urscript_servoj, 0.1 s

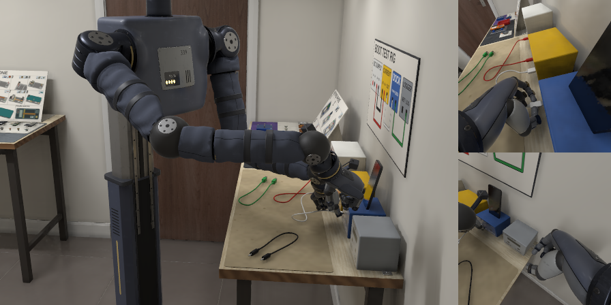R joints 61 5 -57 50 79 -61 -14, 623 64 200, -29 23 -93, 65 76 -2, 11, tips 15 29 124, 15 66 126, 6 43 74, -10 40 66, -22 39 60. L joints 13 -1 0 79 -39 -103 141, 469 344 30, 32 24 -92, 73 -68 7, 2, tips 16 -34 106, 20 -57 108, 7 -45 63, -10 -43 56, -22 -42 51. Torso joints 837. Base. Camera 1165 -930 685, -64 70 -30, 74 67 1
servoj([1.0599, 0.0909, -1.0034, 0.8769, 1.3712, -1.0610, -0.2364]) # right
rq_move(226) # right
set_thumb([0.015, 0.029, 0.124]) # right
set_index([0.015, 0.066, 0.126]) # right
set_middle([0.006, 0.043, 0.074]) # right
set_ring([-0.010, 0.040, 0.066]) # right
set_little([-0.022, 0.039, 0.060]) # right
servoj([0.2253, -0.0180, -0.0069, 1.3836, -0.6843, -1.7894, 2.4575]) # left
rq_move(250) # left
set_thumb([0.016, -0.034, 0.106]) # left
set_index([0.020, -0.057, 0.108]) # left
set_middle([0.007, -0.045, 0.063]) # left
set_ring([-0.010, -0.043, 0.056]) # left
set_little([-0.022, -0.042, 0.051]) # left
set_torso([0.837])
set_base([0.000, 0.000, 0.0000])

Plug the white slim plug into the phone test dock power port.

servoj([1.0603, 0.0901, -1.0033, 0.8754, 1.3714, -1.0610, -0.2371]) # right
rq_move(227) # right
set_thumb([0.015, 0.028, 0.125]) # right
set_index([0.015, 0.065, 0.126]) # right
set_middle([0.006, 0.044, 0.074]) # right
set_little([-0.021, 0.039, 0.060]) # right
servoj([0.2249, -0.0191, -0.0087, 1.3798, -0.6889, -1.7881, 2.4603]) # left
rq_move(255) # left
set_thumb([0.019, -0.043, 0.102]) # left
set_index([0.021, -0.047, 0.102]) # left
set_ring([-0.011, -0.043, 0.055]) # left
set_little([-0.022, -0.042, 0.050]) # left
set_base([0.000, 0.000, -0.0002])
